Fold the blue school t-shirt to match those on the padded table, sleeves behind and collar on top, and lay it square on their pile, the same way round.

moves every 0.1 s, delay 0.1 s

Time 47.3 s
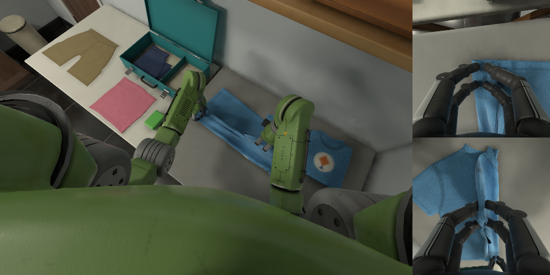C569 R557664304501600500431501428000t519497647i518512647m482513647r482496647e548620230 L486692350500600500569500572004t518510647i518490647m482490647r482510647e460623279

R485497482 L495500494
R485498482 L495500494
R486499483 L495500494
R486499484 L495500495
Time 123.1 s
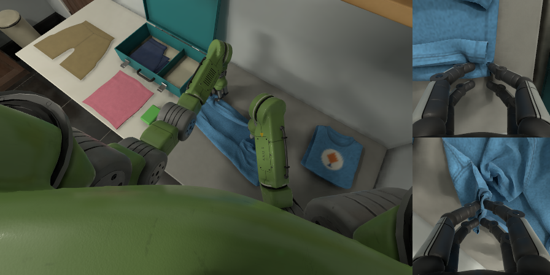C569 R553662315524596516406526480000t518494648i518509647m482504647r482489647e549626233 L511680373500600500434500575020t518518647i518482647m482481647r482518646e476616304

R491506492505501493500
R491506492505501492500 Li500501499
R492507492506501492500
R492508493505501492500
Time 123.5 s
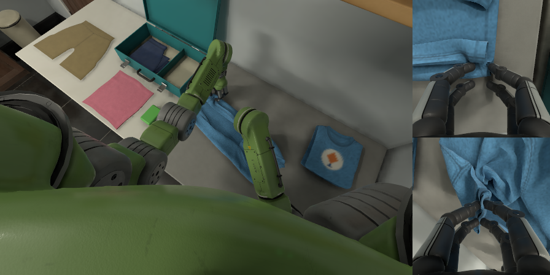C569 R549665312534591522409538484000t518494648i518509647m482504647r482489648e551628228 L511680374500600500434500575020t518518647i518482646m482481647r482518646e476616304

R492508493505501493500
R493508493505501493500
R494508494505501493500 Li500500501
R494509495505501493500
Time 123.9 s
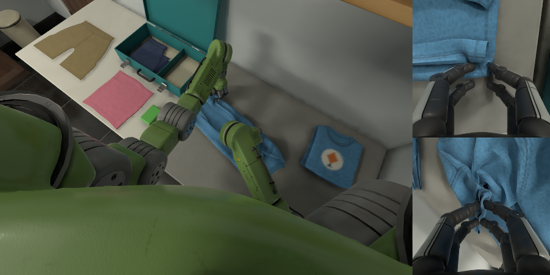C569 R547668309545585529414549489000t518494648i518509647m482504647r482489648e554630225 L511680374500600500434500575020t518518647i518483646m482481647r482518646e476616304

R494509495505501494500 Li500500501
R495508495504501494500
R495508495504501494500
R496507496504500495500
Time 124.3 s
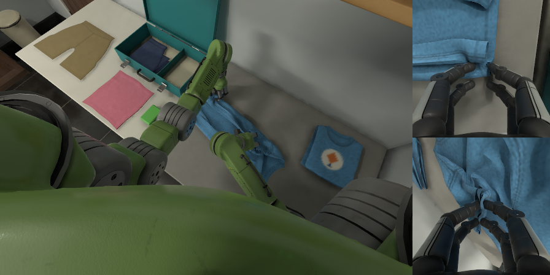C569 R545672308553578533419558494000t518494648i518509647m482504647r482489648e557631225 L511680374500600500434500575020t518518647i518482647m482481647r482518646e476616304

R496507497504500495500
R497507497503501495500
R497505497502501496500 Li500499500
R499503498501500498500
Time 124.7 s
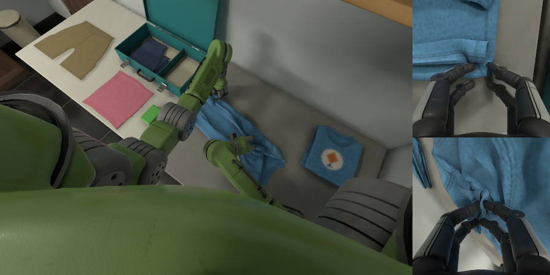C569 R543675307559572537423564498000t518494648i518509647m482504647r482489648e558632226 L511680374500600500434500575020t518518647i518482647m482481647r482518646e476616304

R499501499
hold
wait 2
R499499498
R498500496
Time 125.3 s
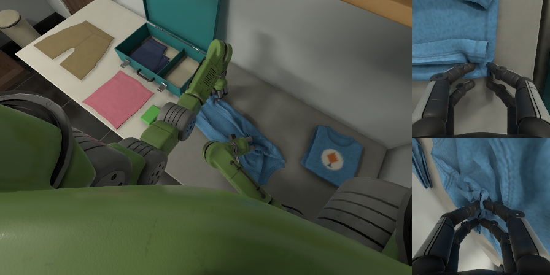C569 R543675307560571537424565498000t518494648i518509647m482504647r482489648e558633227 L511680374500600500434500575020t518518647i518482647m482481647r482518646e476616304

R498500495
R498500495
R497499496
R497499497
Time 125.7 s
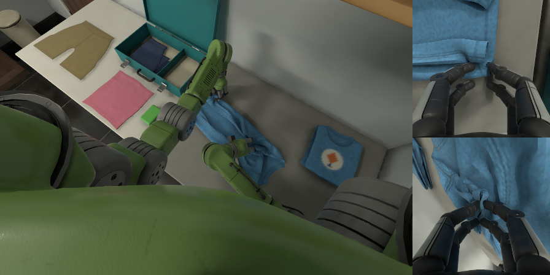C569 R542675305560571537424565498000t518494648i518509647m482504647r482489648e559632226 L511680374500600500434500575020t518518647i518482647m482481647r482518646e476616304

hold
R500500498
hold
hold
